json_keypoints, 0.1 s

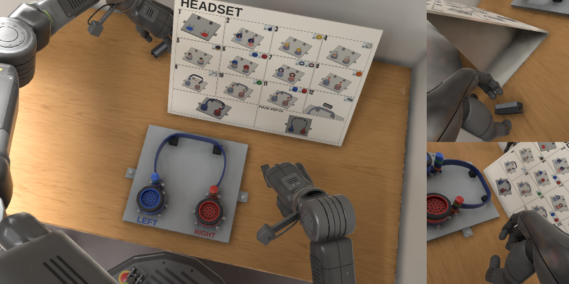R 403 -61 96, 0 0 -100, 49 87 0, 17, tips 17 24 106, 17 69 108, 6 43 74, -10 41 65, -22 39 59. L 571 388 39, 13 3 -99, -24 97 0, 45, tips 15 -17 124, 24 -77 126, 6 -77 125, -10 -40 66, -22 -39 59. Base. Camera 112 -106 1083, 29 21 -93, 60 -80 1
{"right": {"points": [403.8, -61.5, 216.5, 394.4, -77.1, 96.5, 412.4, -45.1, 96.5], "thumb": [16.8, 24.5, 106.3], "index": [17.1, 69.3, 107.6], "middle": [5.8, 43.3, 73.7], "ring": [-10.0, 40.8, 64.9], "little": [-21.7, 39.1, 59.3]}, "left": {"points": [555.2, 384.1, 158.2, 563.2, 419.5, 39.3, 578.9, 356.5, 39.3], "thumb": [15.0, -17.3, 124.1], "index": [23.6, -77.2, 125.6], "middle": [6.0, -77.3, 125.3], "ring": [-10.1, -39.9, 65.8], "little": [-21.7, -38.8, 59.3]}, "base": [0.0, 0.0, 0.000]}

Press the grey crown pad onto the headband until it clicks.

{"right": {"points": [413.8, -82.7, 218.5, 402.7, -98.1, 98.6, 425.0, -68.5, 98.5], "thumb": [16.7, 24.3, 106.4], "index": [17.4, 69.7, 107.5], "middle": [5.8, 43.3, 73.9], "ring": [-10.0, 40.7, 65.9], "little": [-21.6, 39.4, 59.5]}, "left": {"points": [554.5, 384.1, 155.7, 563.5, 418.1, 36.8, 577.1, 356.8, 36.8], "thumb": [15.0, -19.3, 124.1], "index": [23.6, -75.2, 125.6], "middle": [6.0, -76.5, 125.3], "ring": [-10.1, -40.9, 65.9], "little": [-21.0, -39.7, 58.8]}, "base": [-0.1, -0.1, 0.000]}
